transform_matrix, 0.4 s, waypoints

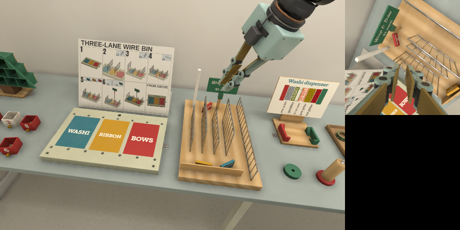R 707 -64 238, 37 7 -93, -90 27 -33, 16. Camera 373 439 603, 57 -46 -68, -59 -80 6
matrix: -0.229 -0.902 0.367 0.707 -0.959 0.274 0.073 -0.064 -0.166 -0.335 -0.927 0.238; gripper: 0.016

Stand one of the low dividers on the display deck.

matrix: 0.058 -0.977 0.206 0.720 -0.987 -0.087 -0.135 -0.029 0.150 -0.195 -0.969 0.227
